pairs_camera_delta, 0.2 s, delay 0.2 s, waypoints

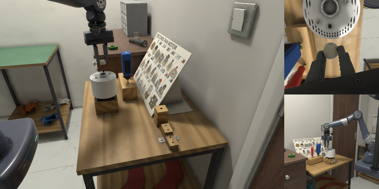R -174 -152 786, 2 86 51, -90 23 -36, 25. Base. Camera 468, -1 -87 -50

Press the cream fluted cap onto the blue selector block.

position x=+7 y=+27 z=-26 rotation rx=-0.4 ry=-1.6 rz=-0.8 grip=-11 | base forward=+0 left=+0 turn_left=+0.0
